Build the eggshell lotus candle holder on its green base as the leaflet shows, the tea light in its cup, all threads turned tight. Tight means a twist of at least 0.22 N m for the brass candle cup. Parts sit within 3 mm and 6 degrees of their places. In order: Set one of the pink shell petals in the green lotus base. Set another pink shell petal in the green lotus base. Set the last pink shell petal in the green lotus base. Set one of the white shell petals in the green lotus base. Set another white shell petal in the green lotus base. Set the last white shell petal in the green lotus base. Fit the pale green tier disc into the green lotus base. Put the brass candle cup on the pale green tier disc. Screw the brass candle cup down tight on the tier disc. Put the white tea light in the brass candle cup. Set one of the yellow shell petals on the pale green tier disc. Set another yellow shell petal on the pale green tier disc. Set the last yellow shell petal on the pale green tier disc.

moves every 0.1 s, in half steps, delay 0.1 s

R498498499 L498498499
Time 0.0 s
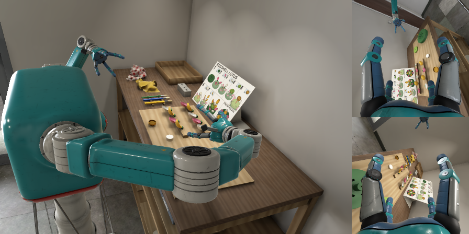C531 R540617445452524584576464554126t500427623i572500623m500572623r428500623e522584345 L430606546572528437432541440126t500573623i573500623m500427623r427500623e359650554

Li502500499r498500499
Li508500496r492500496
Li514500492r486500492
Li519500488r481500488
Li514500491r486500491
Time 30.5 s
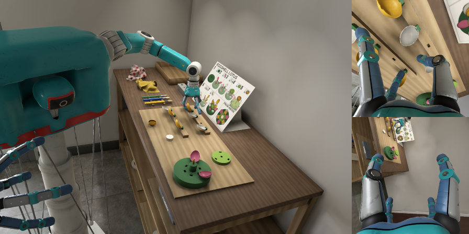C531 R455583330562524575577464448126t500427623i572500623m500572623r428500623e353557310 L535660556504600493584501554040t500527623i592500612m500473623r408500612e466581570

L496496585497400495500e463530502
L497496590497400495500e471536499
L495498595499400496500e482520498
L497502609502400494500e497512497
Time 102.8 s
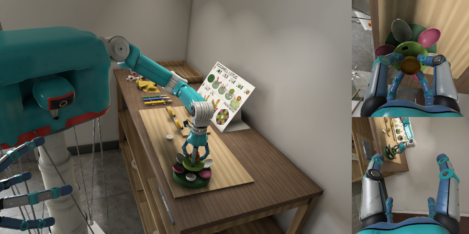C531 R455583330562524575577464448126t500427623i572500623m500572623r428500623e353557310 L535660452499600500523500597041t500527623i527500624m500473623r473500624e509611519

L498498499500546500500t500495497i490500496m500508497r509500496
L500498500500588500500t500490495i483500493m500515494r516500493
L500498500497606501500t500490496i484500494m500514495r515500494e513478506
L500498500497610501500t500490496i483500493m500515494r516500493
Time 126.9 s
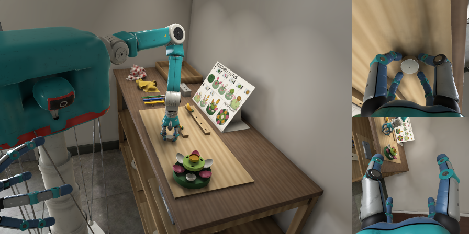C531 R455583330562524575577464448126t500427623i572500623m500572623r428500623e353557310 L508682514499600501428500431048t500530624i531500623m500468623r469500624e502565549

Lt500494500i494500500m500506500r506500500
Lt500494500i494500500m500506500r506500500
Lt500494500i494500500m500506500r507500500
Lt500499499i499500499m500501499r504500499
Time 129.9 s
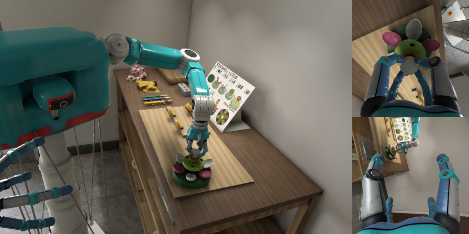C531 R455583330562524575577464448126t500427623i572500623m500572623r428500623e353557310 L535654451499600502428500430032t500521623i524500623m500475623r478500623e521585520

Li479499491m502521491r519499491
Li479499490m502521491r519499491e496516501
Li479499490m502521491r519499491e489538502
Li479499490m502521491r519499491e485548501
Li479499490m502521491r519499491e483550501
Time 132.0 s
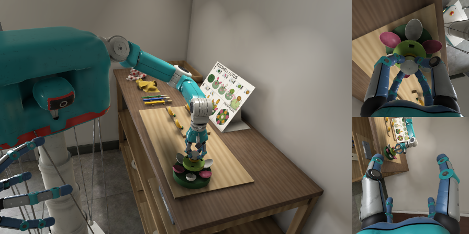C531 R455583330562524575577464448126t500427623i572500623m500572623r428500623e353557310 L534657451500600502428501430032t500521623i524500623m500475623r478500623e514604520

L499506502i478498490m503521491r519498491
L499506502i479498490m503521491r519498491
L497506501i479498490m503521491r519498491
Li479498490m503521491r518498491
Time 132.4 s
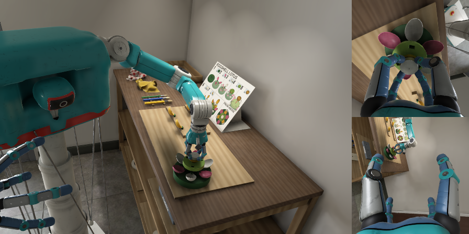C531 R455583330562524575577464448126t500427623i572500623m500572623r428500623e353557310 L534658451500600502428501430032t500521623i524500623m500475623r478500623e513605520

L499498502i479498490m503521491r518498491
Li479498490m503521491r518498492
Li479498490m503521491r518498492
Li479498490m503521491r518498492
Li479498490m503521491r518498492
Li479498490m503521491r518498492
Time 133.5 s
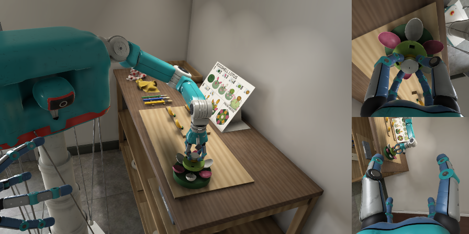C531 R455583330562524575577464448126t500427623i572500623m500572623r428500623e353557310 L534658452500600502428501430047t500530627i533500627m500470626r468500627e513605520

Lt500531496i550500482m500467496
L498496499t500517495i528500485m500481495
Lt500509497i514500490m500491497r488500491
Lt500506498i507500494
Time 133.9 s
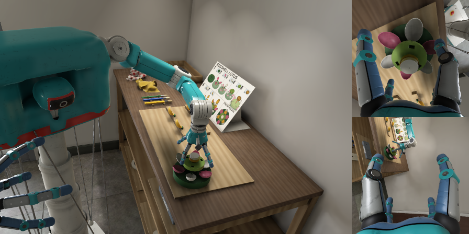C531 R455583330562524575577464448126t500427623i572500623m500572623r428500623e353557310 L534658451500600502428501430126t500570624i592500612m500431624r408500612e513605520

Lt500503499
L499490504t500490500m500507499
L497476509500498500500t500487500m500511499
L496466524500494500500t500488500m500511500
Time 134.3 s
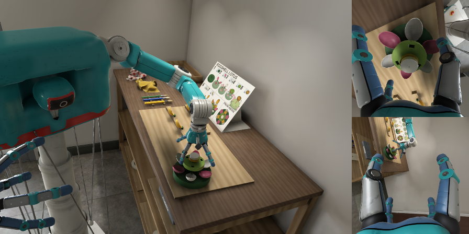C531 R455583330562524575577464448126t500427623i572500623m500572623r428500623e353557310 L534657452500600502428501430122t500568624i596500608m500433624r404500609e513604520

L493468546498486499500t500492500m500511500
L491474569498478499500t500493500m500512500
L489480583497472497500t500494500m500511500
L488486591497468497500t500494500m500511500
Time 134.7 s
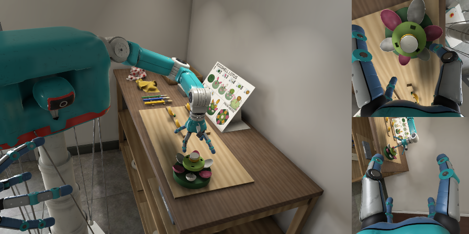C531 R455583330562524575577464448126t500427623i572500623m500572623r428500623e353557310 L533651463501600501438501422096t500556623i596500608m500447623r404500609e511599530

L487490595497464497500t500494500m500511500e451454583
L486492597497460495500t500493500m500511500e444452578
L486496597499458496500t500492500m500512500e439452574
L486498597499456496500t500492500m500512500e433462566
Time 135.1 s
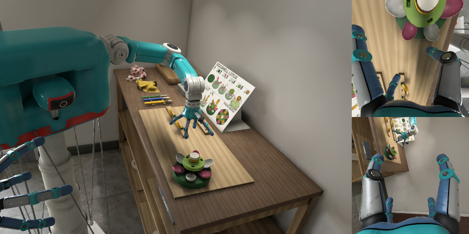C531 R455583330561524575577464448126t500427623i572500623m500572623r428500623e353557310 L530649484504600499463500407075t500548623i596500608m500459623r404500609e500588549

L488502599499454496500t500493500m500513500
L486506599499456496500t500489500m500506500
L486510597500458494500t500488500m500506500
L487516595502458494500t500487500
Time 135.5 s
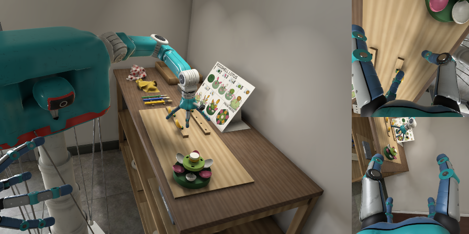C531 R455583330561524575577464448126t500427623i572500623m500572623r428500623e353557310 L528650505508600499496500400053t500537624i596500608m500471624r404500609e484582562

L488524593501462496500t500497499i499500501m500507498
L488534587501466496500t500497500i500500501m500501500
L488546578501470496500t500497500
L491556563501478496500
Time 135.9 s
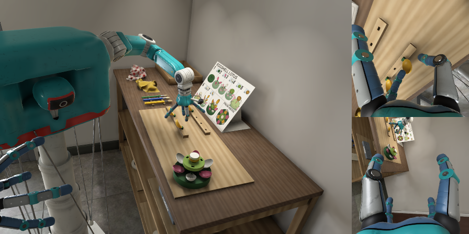C531 R455583330561524575577464448126t500427623i572500623m500572623r428500623e353557310 L525657525511599502525500403040t500529623i597500608m500475623r404500609e468584569

L493560540503488499500t500498500m500499500
L497556522502494501500i501500499
L499546510
L499532504
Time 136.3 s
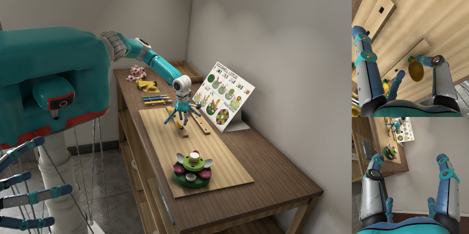C531 R455583330562524575577464448126t500427623i572500623m500572623r428500623e353557310 L524670533511599504533500406039t500526623i595500610m500474623r404500609e462590569

L497520501
L499512502
hold
hold
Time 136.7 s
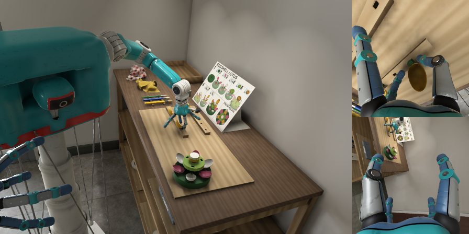C531 R455583330562524575577464448126t500427623i572500623m500572623r428500623e353557310 L524675534511599505533501406039t500526623i595500610m500474623r404500609e462593568

hold
hold
hold
L498506499t500495500m500505500
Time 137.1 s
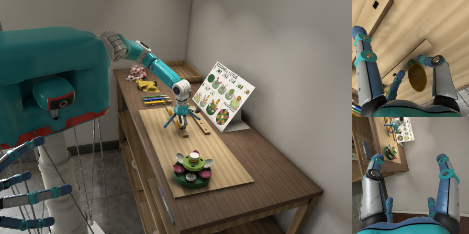C531 R455583330562524575577464448126t500427623i572500623m500572623r428500623e353557310 L524675533511599505533500406039t500526623i595500610m500474623r404500609e462593568

L498512499499502502500
L499514502t500494500m500505500
L501512504t500494500m500505500
L499508504t500495500m500505500
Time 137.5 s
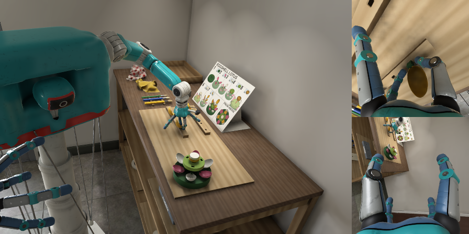C531 R455583330562524575577464448126t500427623i572500623m500572623r428500623e353557310 L524678534511599504532501405028t500520623i595500610m500479623r404500609e463594567

L500502500t500494500m500505500
Lt500495500m500506500
Lt500495500m500506500
L499498502t500494500m500506500
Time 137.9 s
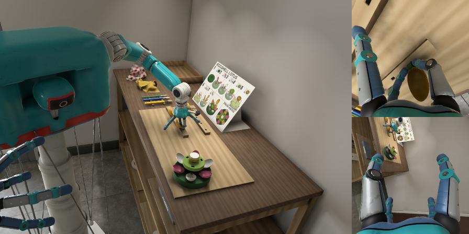C531 R455583330562524575577464448126t500427623i572500623m500572623r428500623e353557310 L524679534511599504532500405016t500513623i595500610m500485624r404500609e463595567

Lt500494500m500506500
Lt500495497i501500499m500508496
Lt500488492i499500501m500519488r503500503
Lt500481486i496500503m500528479r505500504
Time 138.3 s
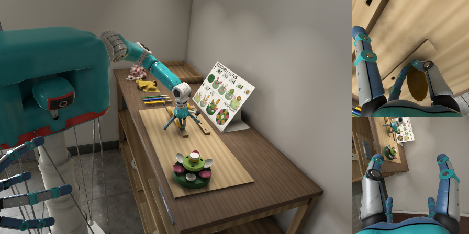C531 R455583330562524575577464448126t500427623i572500623m500572623r428500623e353557310 L524678534511599504532500405011t500511624i595500610m500487624r404500609e463595567

Lt500480486i494500505m500528479r505500504
L500496500i494500504m500527481r505500504
L500490500t500481487i495500504r505500504
L500482500i494500504m500527480r506500504
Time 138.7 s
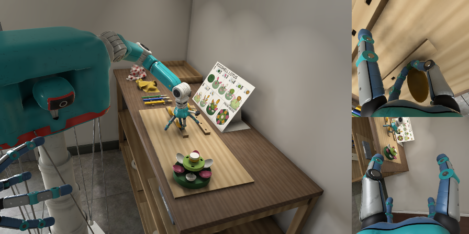C531 R455583330562524575577464448126t500427623i572500623m500572623r428500623e353557310 L524678534511599504532501405009t500510623i588500615m500488623r410500613e463595567

L500474500i494500504r506500504
L499468496500496500500i497500502r506500504
L507462473500476500500i497500502r506500503
L512460445500452500500r506500503
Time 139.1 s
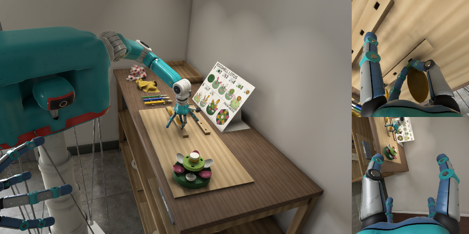C531 R455583330562524575577464448126t500427623i572500623m500572623r428500623e353557310 L524673533510599505536501407009t500510623i583500618m500488623r417500618e463592568

L520464422498428499500
L521472412498410499500t500482488i500500499r505500502e550568453
L520478416500402500500e551576441
L518480422500400500500i499500500
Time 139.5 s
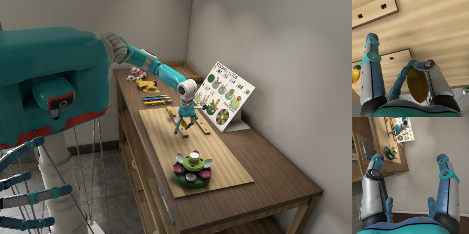C531 R455583330562524575577464448126t500427623i572500623m500572623r428500623e353557310 L529666516507599509581500442009t500510623i581500619m500488623r423500621e471602562

L517482425499402502500i496500502e561538445
L516484427499402502500i494500503e570506456
L519484432500400500500e572484463
L518484434501400498500e568474466
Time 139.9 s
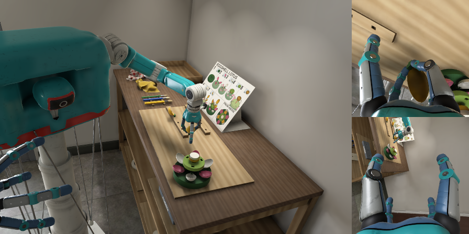C531 R455583330562524575577464448126t500427623i572500623m500572623r428500623e353557310 L532662499498599511599501513009t500510623i577500621m500488623r425500622e484610550

L516484434500400500500e561478464
L517484432498400499500e553486461
L517482430498400499500e546494457
L516482429500402500500e536508451
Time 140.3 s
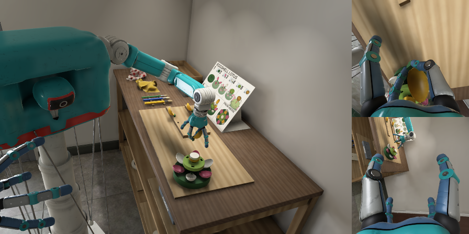C531 R455583330562524575577464448126t500427623i572500623m500572623r428500623e353557310 L536659484491599507563500578009t500510623i576500622m500488623r425500622e498606541

L517482424500402500500
L519482418500402500500
L518486415500412500500
L516490421501428498500
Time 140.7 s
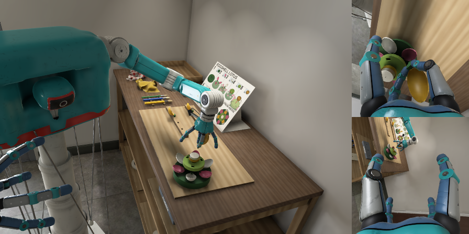C531 R455583330562524575577464448126t500427623i572500623m500572623r428500623e353557310 L540656466488599500494500600009t500510623i576500622m500488623r425500622e505611528

L513502443501454498500
L506514468498478499500
L502512488
hold
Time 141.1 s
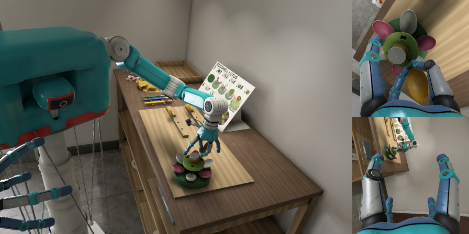C531 R455583329562524575577464448126t500427623i572500623m500572623r428500623e353557310 L543658455489599496465500594009t500510623i576500622m500488623r425500622e508615516

L500496500
hold
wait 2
L500500500
L499504497
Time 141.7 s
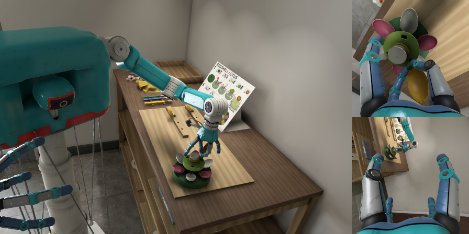C531 R455583330562524575577464448126t500427623i572500623m500572623r428500623e353557310 L543658455490599496465500594009t500510623i576500622m500488623r425500622e508616516

L499508497502502501500
L500508500
L499508502
L497508501
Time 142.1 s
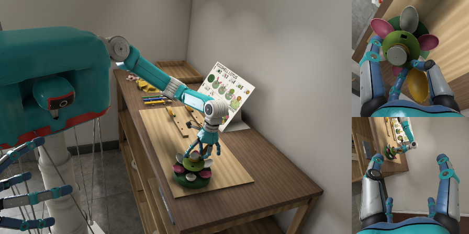C531 R455583330562524575577464448126t500427623i572500623m500572623r428500623e353557310 L543660454489599497466499594009t500510623i576500622m500488623r425500622e508616515

L497508501
L499506502
L499508502
L498508499
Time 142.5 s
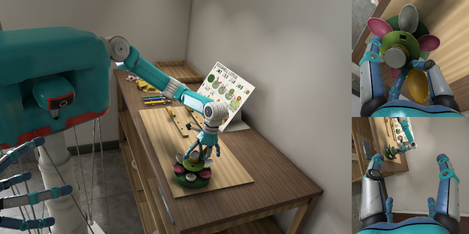C531 R455583330562524575577464448126t500427623i572500623m500572623r428500623e353557310 L543662455489599497466499594009t500511623i576500622m500488623r425500622e507617515

L498506499
hold
L499498502
hold
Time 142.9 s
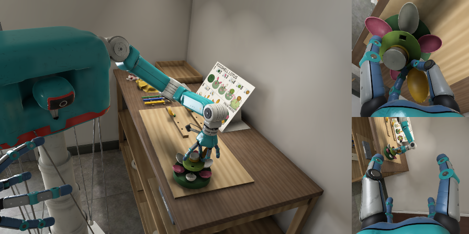C531 R455583330562524575577464448126t500427623i572500623m500572623r428500623e353557310 L543663454489599497466499594009t500511623i576500622m500489623r425500622e507617515

hold
L499500502
hold
hold
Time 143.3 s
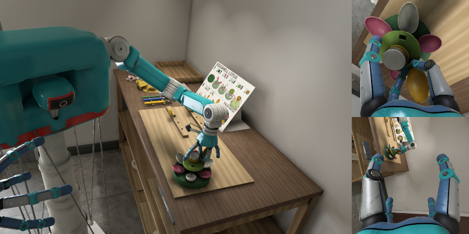C531 R455583330562524575577464448126t500427623i572500623m500572623r428500623e353557310 L543663454489599497466499594009t500511623i576500622m500489623r425500622e507617515

L499502502t500486492m500521487
Lt500495497m500508496
Lt500501500m500499500
L499500502t500502500m500498500
